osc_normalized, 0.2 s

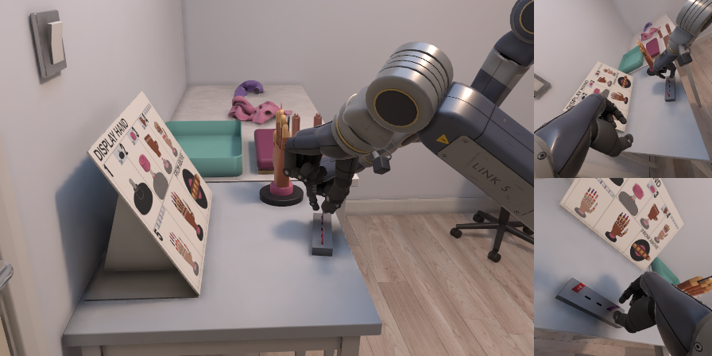R 453 -1 58, 13 -14 -98, 98 14 12, 7, tips 15 31 124, 15 62 126, 6 44 74, -10 40 66, -22 39 60. L 398 302 222, 15 -13 -98, -74 64 -20, 11, tips 15 -28 124, 15 -66 126, 6 -44 74, -10 -40 66, -21 -39 59. Base. Camera 273 883 494, 30 -87 -38, -94 -33 0

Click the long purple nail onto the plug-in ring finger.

[0.001, 0.002, -0.018, 0.000, 0.000, 0.000, 0.85, 0.000, 0.000, 0.000, 0.000, 0.000, 0.000, 0.000, 0.000, 0.000, 0.000, 0.000, 0.000, 0.000, 0.000, 0.000, 0.000, 0.000, 0.000, 0.000, 0.000, 0.000, 0.77, 0.000, 0.000, 0.000, 0.000, 0.000, 0.000, 0.000, 0.000, 0.000, 0.000, 0.000, 0.000, 0.000, 0.000, 0.000, 0.000, 0.000, 0.000]
